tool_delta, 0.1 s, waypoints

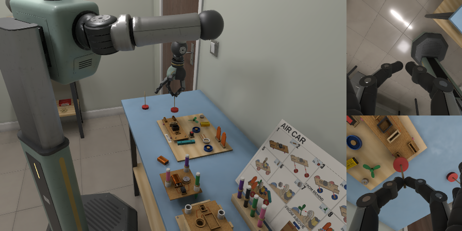R 19 570 1156, -7 100 1, -97 -7 25, 0, tips 0 -9 145, 23 88 140, 0 7 147, -23 88 140. L -556 347 1491, 0 100 0, 80 0 -60, 3, tips 0 11 145, 23 -101 131, 0 -9 146, -23 -101 131. Base. Camera 743, 1 52 86, 100 -2 0

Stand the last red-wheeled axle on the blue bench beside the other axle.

R401557503500501478501t500505498i500501499m500493497r500499500 L500499500500500500501t500500500i500498498m500500500r500498498 B500501500
